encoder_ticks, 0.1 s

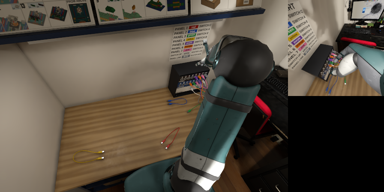R joints 37 22 101 14 70, 594 -356 1241, 66 21 -72, 4 -97 -25, 14, tips 15 26 125, 16 66 125, 6 44 74. Torso joints 787. Base. Head -15 49. Camera 16 153 1737, 64 -17 -75, -26 -97 0
2469,2296,3199,2203,2844,14,15,26,125,16,66,125,6,44,74,787,0,0,2048,1879,2602

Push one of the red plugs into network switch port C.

2465,2286,3261,2154,2771,14,15,26,125,15,66,125,6,43,74,787,0,0,2048,1880,2602
